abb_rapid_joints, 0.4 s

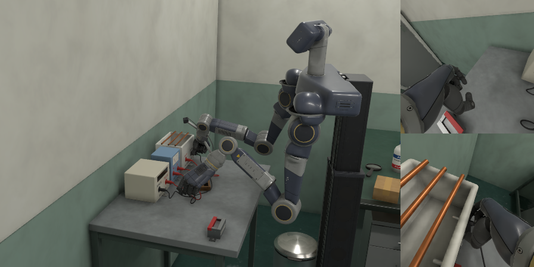R joints 47 35 -39 73 -6 -85 100, 534 -460 34, 37 12 -92, -21 -96 -20, 1, tips 15 35 105, 19 57 107, 6 45 63, -10 43 56, -22 41 51. L joints -5 10 -12 117 -22 -92 62, 471 158 133, 24 -24 -94, -70 -71 0, 12, tips 17 -28 106, 17 -67 108, 7 -43 74, -10 -40 66, -22 -39 59. Torso joints 627. Base. Camera 268 1621 874, 10 -94 -32, -99 -12 2
T_ROB_R: MoveAbsJ [46.7,34.6,-39.1,72.8,-5.5,-85.3,100.5], vmax, fine, tool0;
T_ROB_R: g_MoveTo 0.6;
T_ROB_R: Set_thumb [15.3,35.4,105.3];
T_ROB_R: Set_index [18.7,57.2,107.4];
T_ROB_R: Set_middle [6.2,44.9,63.0];
T_ROB_R: Set_ring [-10.2,42.7,55.9];
T_ROB_R: Set_little [-21.7,41.3,51.3];
T_ROB_L: MoveAbsJ [-5.1,10.1,-12.0,116.7,-22.1,-92.0,61.8], vmax, fine, tool0;
T_ROB_L: g_MoveTo 12.3;
T_ROB_L: Set_thumb [17.3,-27.8,106.3];
T_ROB_L: Set_index [17.4,-66.8,107.9];
T_ROB_L: Set_middle [6.5,-43.4,73.7];
T_ROB_L: Set_ring [-9.6,-40.4,66.2];
T_ROB_L: Set_little [-21.5,-38.7,59.5];
Set_torso [626.9];
Set_base [0.0,0.0,0.0];

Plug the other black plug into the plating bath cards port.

T_ROB_R: MoveAbsJ [48.1,34.8,-41.1,73.7,-4.7,-85.2,100.9], vmax, fine, tool0;
T_ROB_R: g_MoveTo 0.0;
T_ROB_R: Set_thumb [19.8,55.1,93.5];
T_ROB_R: Set_index [22.5,38.0,94.4];
T_ROB_R: Set_middle [6.2,44.9,62.9];
T_ROB_R: Set_ring [-10.7,42.5,55.9];
T_ROB_R: Set_little [-21.1,40.5,52.2];
T_ROB_L: MoveAbsJ [-5.1,10.1,-12.0,116.6,-22.1,-92.0,61.8], vmax, fine, tool0;
T_ROB_L: g_MoveTo 12.2;
T_ROB_L: Set_thumb [17.0,-27.1,106.1];
T_ROB_L: Set_index [17.0,-66.7,108.2];
T_ROB_L: Set_middle [6.5,-43.4,73.8];
T_ROB_L: Set_ring [-9.6,-40.4,65.9];
T_ROB_L: Set_little [-21.1,-38.8,58.9];
Set_base [0.2,-0.1,0.0];
